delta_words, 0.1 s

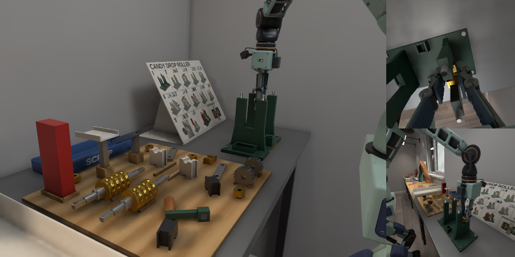R 240 178 948, 0 100 1, 49 -1 87, 23. Base. Camera 312, 1 28 96, 100 -3 0

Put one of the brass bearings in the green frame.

R right 1 down 23 close 11 B500500500
